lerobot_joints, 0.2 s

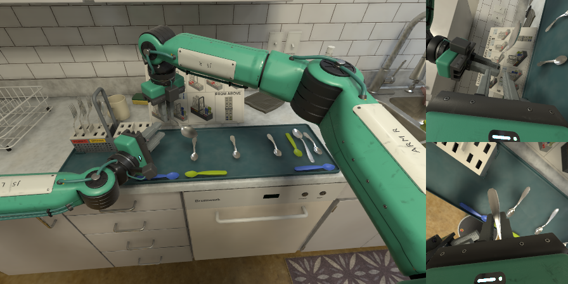R joints 99 0 -88 65 -85 90 21, 659 108 1102, 8 7 -99, 70 -72 1, 13. L joints 85 56 -105 133 -27 -53 -158, 587 126 1100, 89 -46 2, -2 -10 -99, 24. Torso joints 647. Base. Head -3 41. Camera 140 -3 1445, 75 -4 -66, -6 -100 0
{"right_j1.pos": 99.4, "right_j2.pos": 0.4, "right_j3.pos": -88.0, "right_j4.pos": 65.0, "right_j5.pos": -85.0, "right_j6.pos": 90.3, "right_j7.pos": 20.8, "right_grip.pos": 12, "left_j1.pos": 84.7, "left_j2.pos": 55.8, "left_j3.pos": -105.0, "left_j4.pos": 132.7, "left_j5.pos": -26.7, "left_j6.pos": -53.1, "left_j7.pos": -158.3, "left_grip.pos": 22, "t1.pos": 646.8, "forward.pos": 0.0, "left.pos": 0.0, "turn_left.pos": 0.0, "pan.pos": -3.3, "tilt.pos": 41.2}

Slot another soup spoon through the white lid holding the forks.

{"right_j1.pos": 99.3, "right_j2.pos": 0.4, "right_j3.pos": -88.1, "right_j4.pos": 65.1, "right_j5.pos": -85.0, "right_j6.pos": 90.3, "right_j7.pos": 21.0, "right_grip.pos": 3, "left_j1.pos": 87.0, "left_j2.pos": 51.8, "left_j3.pos": -106.0, "left_j4.pos": 129.7, "left_j5.pos": -24.7, "left_j6.pos": -51.6, "left_j7.pos": -162.4, "left_grip.pos": 19, "t1.pos": 647.5, "forward.pos": -0.1, "left.pos": 0.1, "turn_left.pos": 0.0, "pan.pos": -3.2, "tilt.pos": 41.2}
